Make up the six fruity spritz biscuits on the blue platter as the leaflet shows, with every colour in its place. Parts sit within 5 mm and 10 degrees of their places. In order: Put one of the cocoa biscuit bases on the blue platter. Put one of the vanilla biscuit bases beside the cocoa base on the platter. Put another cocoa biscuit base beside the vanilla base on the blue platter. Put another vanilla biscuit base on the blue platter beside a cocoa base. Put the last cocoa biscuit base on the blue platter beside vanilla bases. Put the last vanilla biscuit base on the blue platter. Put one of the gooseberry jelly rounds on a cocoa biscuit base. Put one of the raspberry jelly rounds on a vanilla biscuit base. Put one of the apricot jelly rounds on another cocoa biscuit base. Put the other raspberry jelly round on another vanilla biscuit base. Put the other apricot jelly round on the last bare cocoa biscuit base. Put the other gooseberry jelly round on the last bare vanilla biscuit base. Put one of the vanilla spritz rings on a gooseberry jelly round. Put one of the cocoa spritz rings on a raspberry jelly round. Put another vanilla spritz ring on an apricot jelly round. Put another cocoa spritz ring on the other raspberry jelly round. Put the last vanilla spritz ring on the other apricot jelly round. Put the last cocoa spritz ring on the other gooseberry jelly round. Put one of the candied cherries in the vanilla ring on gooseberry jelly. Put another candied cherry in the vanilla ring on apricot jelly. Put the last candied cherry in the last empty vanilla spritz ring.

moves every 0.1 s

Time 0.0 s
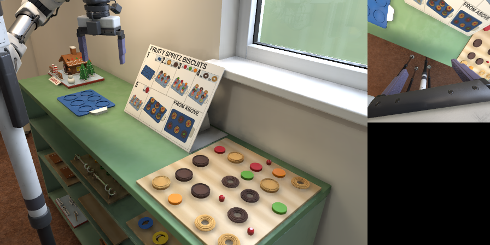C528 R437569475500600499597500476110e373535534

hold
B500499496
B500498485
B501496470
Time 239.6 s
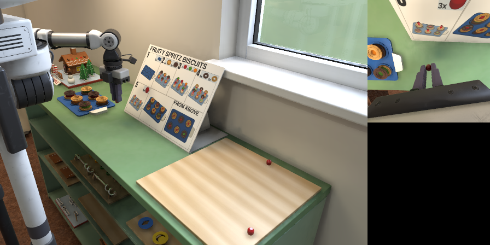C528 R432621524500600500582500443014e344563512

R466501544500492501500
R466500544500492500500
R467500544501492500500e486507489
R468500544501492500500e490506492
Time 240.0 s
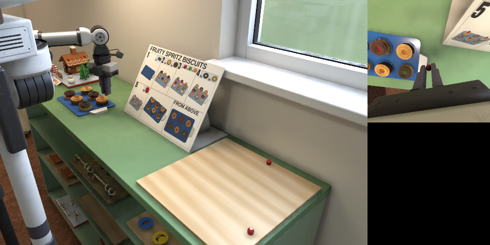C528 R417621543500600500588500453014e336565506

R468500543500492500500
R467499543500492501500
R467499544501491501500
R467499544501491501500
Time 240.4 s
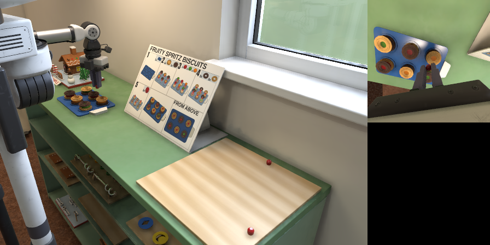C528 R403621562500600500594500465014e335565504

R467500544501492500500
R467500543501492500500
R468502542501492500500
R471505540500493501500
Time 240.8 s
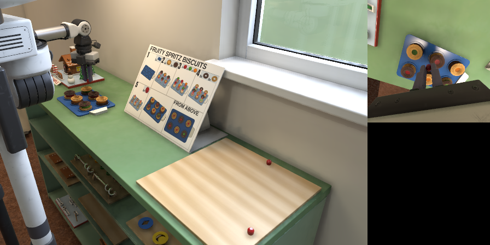C528 R389622580500600500597500476014e337566507

R477508533500495501500
R485508522
R492506512501499500500
hold
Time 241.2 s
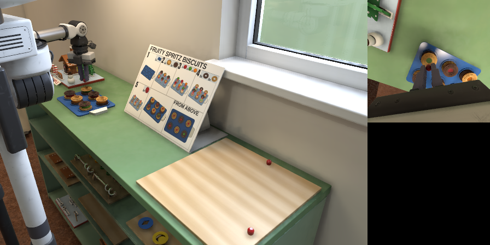C528 R383625589500600500598500480014e341568510

R500501501
hold
hold
R501509500
R501518500
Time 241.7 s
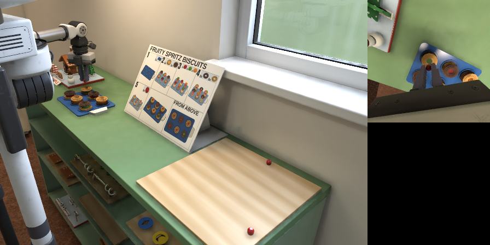C528 R384626589500600500598500480014e341568510

R501519499
R500514499
R499510500
R500507500
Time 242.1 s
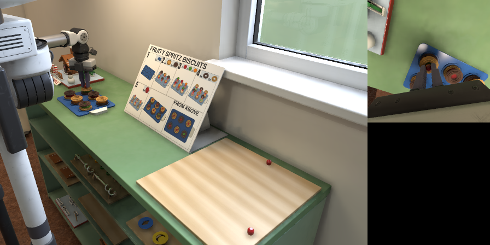C528 R384633589500600500598500480014e341572510

hold
hold
hold
R500500500500500500512
hold
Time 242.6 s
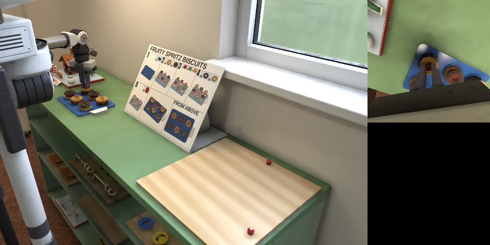C528 R384633589500600500598500480014e341572510

hold
hold
R500499500
R500492499
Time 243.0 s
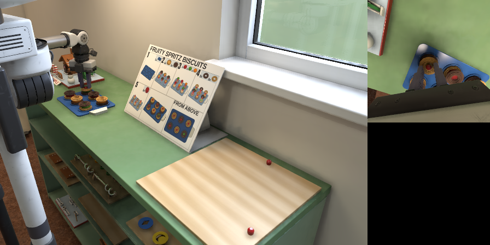C528 R384633589500600500598500480026e341572510

R500484496
R504477485501501500500
R510474473501502500500
R519478463502503499500
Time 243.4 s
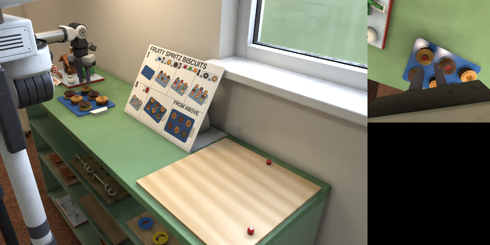C528 R386624582500600501598501478026e337567507

R528486457502504499500
R533492456502505499500e488498488
R536495456502506499500e492501492
R537497457502506499500
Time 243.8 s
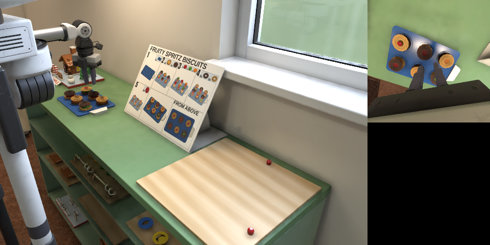C528 R399620564501600505596500472026e331565501

R538498458502506499500
R539498458502506499500
R540498458502506498500
R539499459502506498500
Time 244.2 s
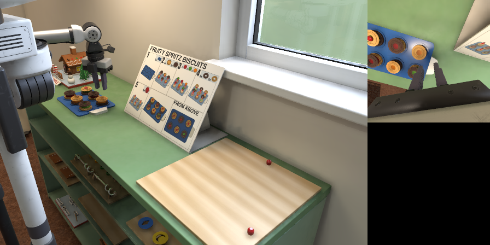C528 R415619546503600509593501463026e332564502

R539499459503506498500
R540499459503506498500
R541499460502506498500
R540499460502506498500
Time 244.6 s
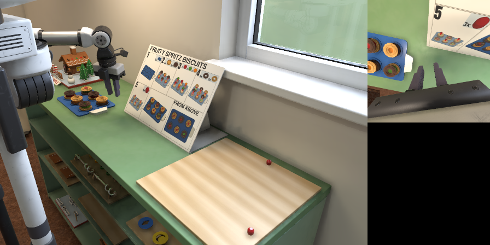C528 R432618528506599513589500455026e339562508

R540498460502506498500
R540498460502506498500
R541499460503506498500
R541499460503506498500e547496524
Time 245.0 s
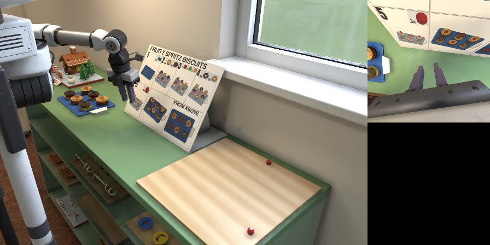C528 R449618510510598517585500448026e354558517

R541498460502506498500
R541498461502506498500
R541498461503506498500
R542498461503507498500
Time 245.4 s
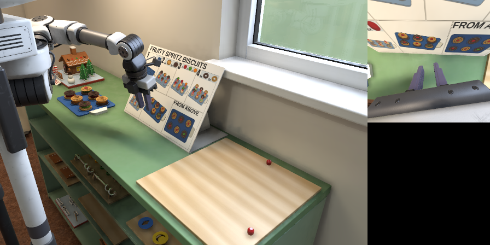C528 R466617493514597520580501440026e379555525

R543499462502507497500
R543499462502506497500
R543498462502506497500
R544498463502507497500
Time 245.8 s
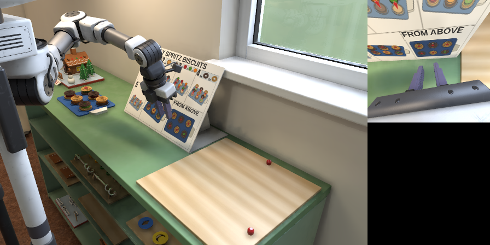C528 R484616477519596522574500433026e408552525

R544499465503507497500
R545499465503507497500e557499483
R546500466502507497500e554503480
R547501467502508497500e550504478
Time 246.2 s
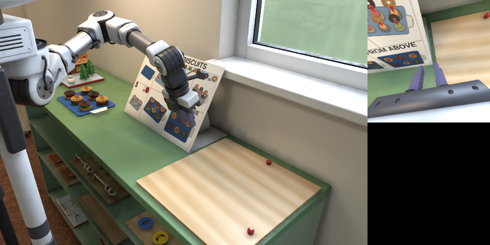C528 R504616461525594523567501426026e433551517

R548501469503508496500
R549503470503508496500
R550504472503508496500
R551506475502509495500
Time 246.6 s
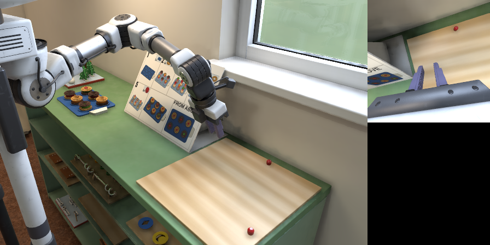C528 R525617448532592524558501419026e452552505

R552508478502509495500
R554510482503509495500
R554513487503509495500
R552515497502508496500
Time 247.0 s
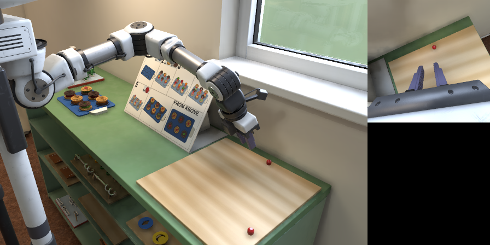C528 R547622439541588522547501412026e465557493

R548516506501506496500
R536514511501504497500
R522510512
R510504509
